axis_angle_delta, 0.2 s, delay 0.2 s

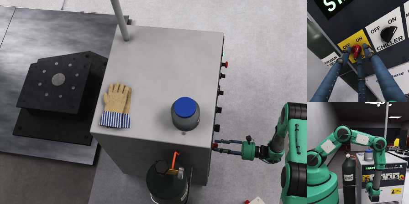R 579 -127 787, 70 71 0, 69 -69 22, 44. Camera 179 316 2698, 39 -15 -91, -57 -81 -11

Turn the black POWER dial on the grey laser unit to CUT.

position: -1.4 -1.7 -0.1
